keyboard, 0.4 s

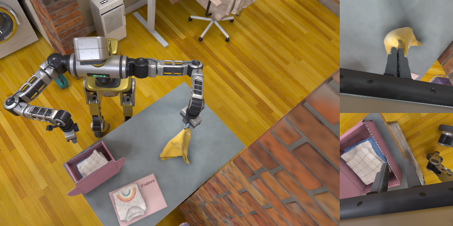R -401 1380 470, 3 99 -15, -38 15 91, 30. L 204 1333 542, -8 99 -14, 65 -6 -76, 2. Base. Camera 1546, 8 90 42, 100 -8 0

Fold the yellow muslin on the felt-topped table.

R> d12 r2 s13 q4 L> a38 r35 s2 k1 e1 x2
